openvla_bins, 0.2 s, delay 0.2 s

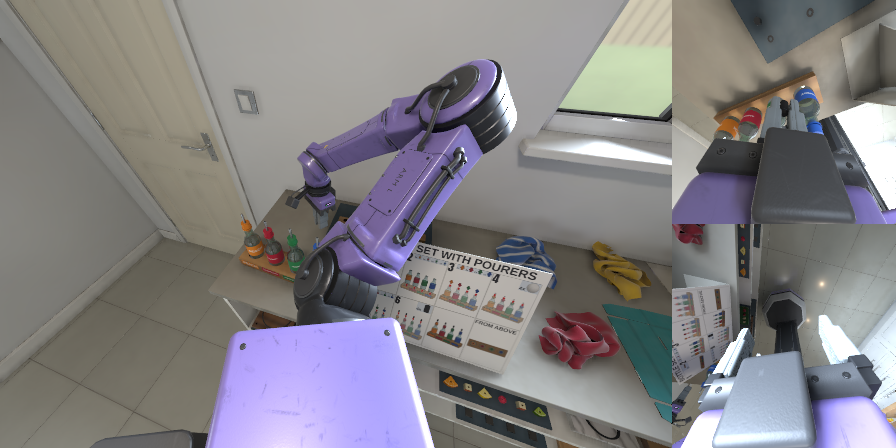R 438 271 113, 0 70 72, 9 71 -69, 94. L -47 -6 696, 1 69 72, 55 60 -58, 13. Base. Head 85 46. Camera 703, 0 -70 -72

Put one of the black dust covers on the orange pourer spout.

128 128 128 128 128 128 255 93 118 120 128 109 111 1 128 128 128 128 128
